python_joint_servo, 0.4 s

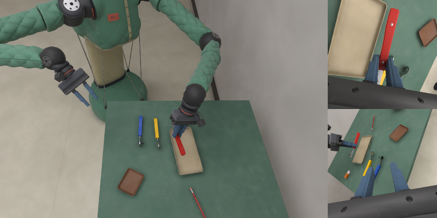R joints 60 92 -46 134 -108 50 60, 648 -433 1085, 79 24 -57, 3 -94 -35, 33. L joints 81 9 -69 72 -101 80 41, 925 -192 964, 15 -40 -90, -34 -88 33, 15. Torso joints 554. Camera 1231 -590 1854, -41 40 -82, 60 79 8
right.servo_j([1.053, 1.608, -0.809, 2.333, -1.886, 0.878, 1.043])
right.gripper.move(0.033)
left.servo_j([1.414, 0.156, -1.196, 1.254, -1.764, 1.404, 0.713])
left.gripper.move(0.015)
torso.move(0.554)

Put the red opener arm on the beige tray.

left.servo_j([1.475, 0.121, -1.317, 1.164, -1.850, 1.480, 0.581])
left.gripper.move(0.000)
